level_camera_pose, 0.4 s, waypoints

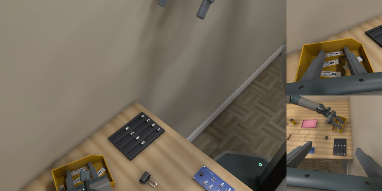R 99 411 663, -39 73 -56, -66 20 73, 128. L -198 809 389, -34 57 75, 91 0 41, 56. Camera 835, 0 76 65, 100 0 0
R525603416461573444434520573128 L450702347466557575591500541056

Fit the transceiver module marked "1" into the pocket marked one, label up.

L452695345465557574591500542046
